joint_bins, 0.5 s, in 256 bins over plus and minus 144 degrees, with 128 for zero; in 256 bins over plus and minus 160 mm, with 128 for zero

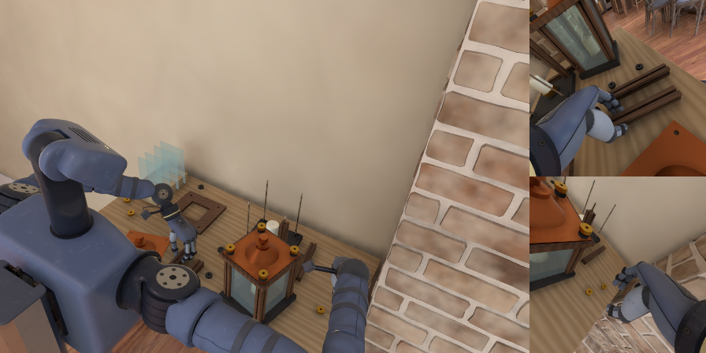R joints 79 94 -88 108 93 -41 -7, 476 -444 1044, 6 2 -100, 94 33 6, 38, tips 15 20 124, 24 73 126, 6 73 126, -10 40 66, -21 39 59. L joints 60 38 -88 87 106 -53 -52, 450 80 862, -21 -4 -98, -2 100 -3, 20, tips 15 -28 124, 24 -63 125, 6 -63 125, -10 -40 66, -22 -39 59. Torso joints 780. Base. Camera -320 -606 1994, 71 36 -61, 50 -86 7

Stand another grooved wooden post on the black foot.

128 128 128 128 128 128 128 102 128 128 128 128 128 128 128 128 128 128 128 128 128 128 128 129 129 128 130 128 127 130 8 129 116 122 127 134 126 127 134 126 128 128 125 129 127 125 128 128 128 128
